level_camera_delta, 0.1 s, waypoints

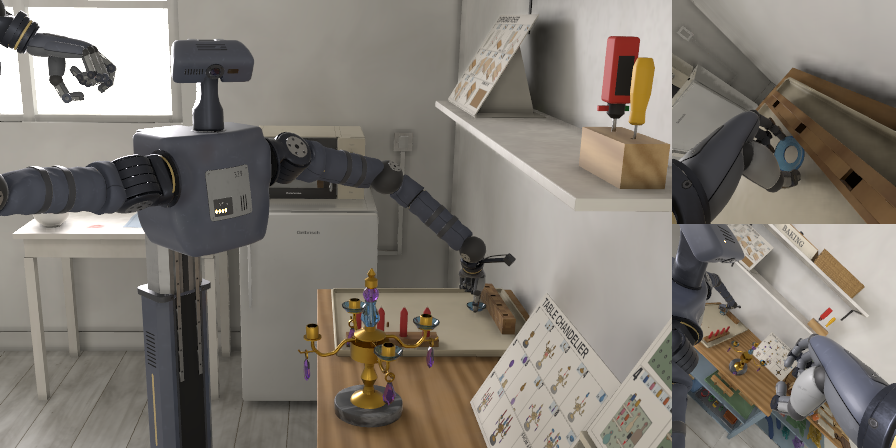R -425 140 1343, 32 94 10, 90 -34 27, 13, tips 18 27 107, 18 67 108, 6 43 74, -10 40 66, -22 39 60. L 421 804 2085, 0 100 -1, -24 -1 -97, 34, tips 15 -13 124, 15 -79 125, 7 -44 68, -10 -40 60, -21 -40 54. Base. Camera 829, 0 26 97, 100 -1 0

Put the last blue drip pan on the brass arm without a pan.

R500500500501501501501t500500501i500500500m500500500r500500500l500500500 L500500500501500501484t500496500i500505500m500500499r500499499l500500499 B500500500
